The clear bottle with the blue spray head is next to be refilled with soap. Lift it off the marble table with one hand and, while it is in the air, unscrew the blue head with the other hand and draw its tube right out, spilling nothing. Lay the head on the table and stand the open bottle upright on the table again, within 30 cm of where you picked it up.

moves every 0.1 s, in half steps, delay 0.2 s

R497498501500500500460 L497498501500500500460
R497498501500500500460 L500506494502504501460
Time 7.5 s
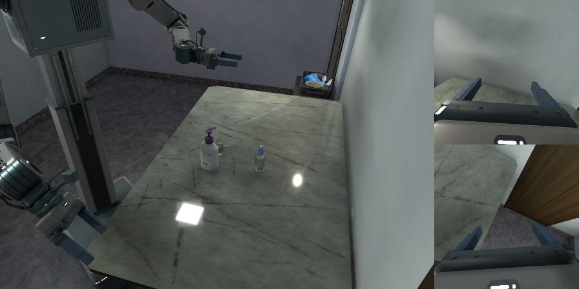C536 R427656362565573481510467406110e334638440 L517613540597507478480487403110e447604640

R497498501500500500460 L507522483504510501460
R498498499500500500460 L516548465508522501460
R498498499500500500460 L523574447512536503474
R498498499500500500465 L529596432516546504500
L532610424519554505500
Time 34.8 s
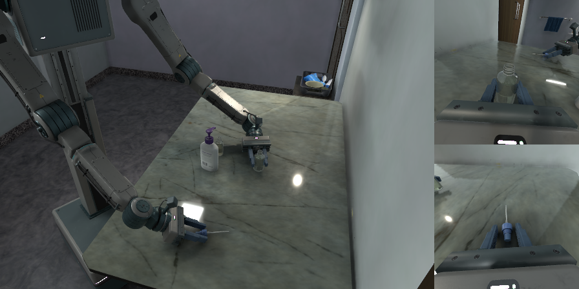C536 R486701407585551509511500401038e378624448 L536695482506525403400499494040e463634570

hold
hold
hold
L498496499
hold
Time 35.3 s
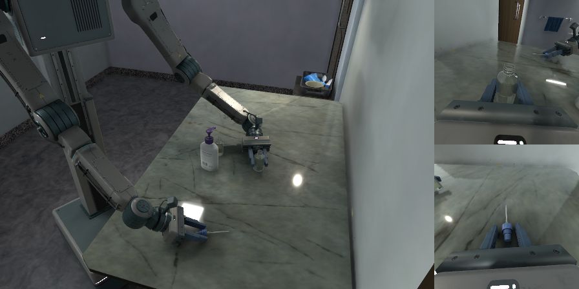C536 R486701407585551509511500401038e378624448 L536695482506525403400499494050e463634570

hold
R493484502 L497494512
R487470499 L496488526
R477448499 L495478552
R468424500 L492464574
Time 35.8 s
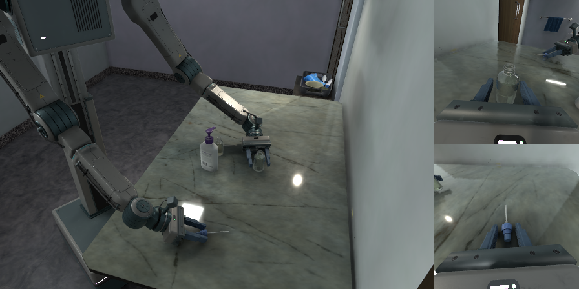C536 R486701407585551509511500401038e377625448 L536695482506525403400499494058e463634570

R460410499498500499500 L493450583
R458408498 L492440581
R465422497 L493442562
R475442497 L494454543
R486466497 L496472522
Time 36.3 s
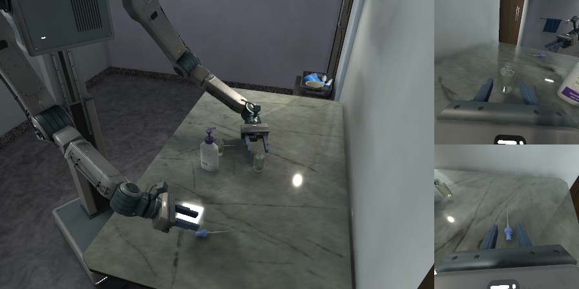C536 R481687406585552509511499401038e367635460 L536688496506525403400499494058e460633588

R493484497
hold
hold
hold
hold
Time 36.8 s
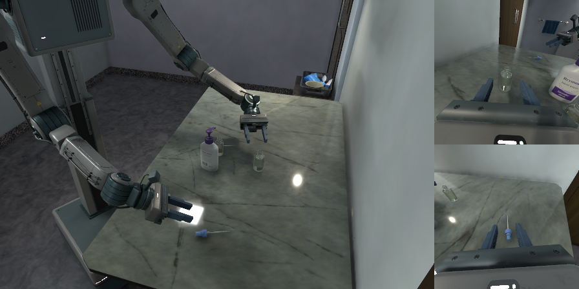C536 R477677406585552509511499401038e364637462 L535681503506525403400499494058e459630597

L497496501
R500498500
R501498498
hold
hold
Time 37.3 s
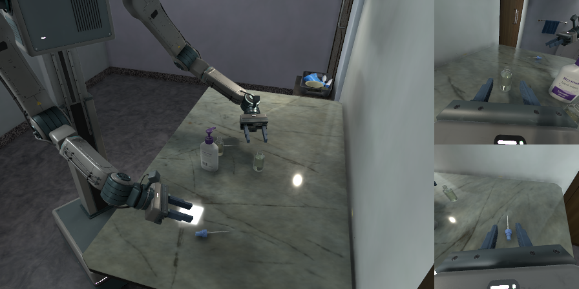C536 R477677406585551509511499401038e364637462 L535681503506525403400499494058e459630597

hold
hold
hold
hold
hold
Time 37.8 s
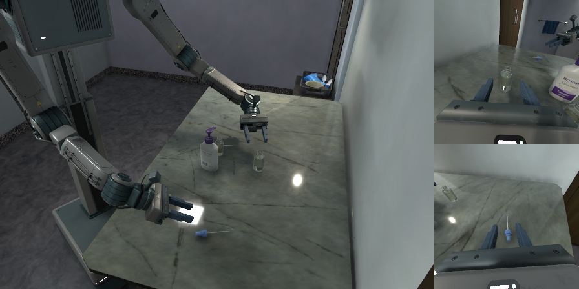C536 R477677406585551509511499401038e364637462 L535681503506525403400499494058e459630597

hold
hold
hold
hold
hold
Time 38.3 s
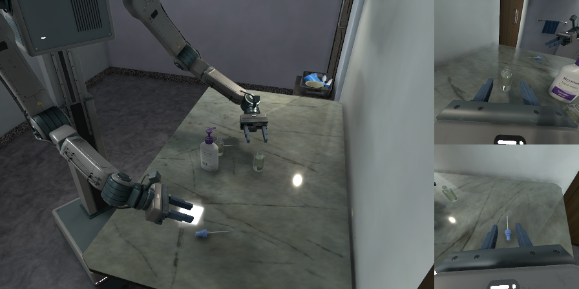C536 R477677406585551509511499401038e364637462 L535681503506525403400499494058e459630597

hold
hold
hold
hold
hold
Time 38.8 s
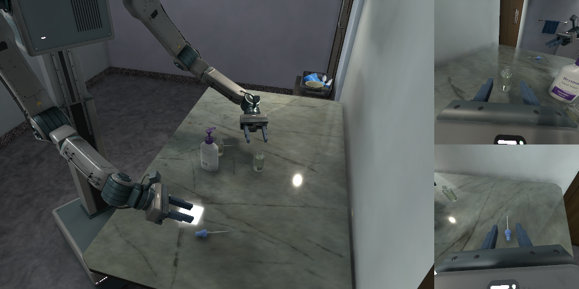C536 R477677406585551509511499401038e364637462 L535681503506525403400499494058e459630597

done
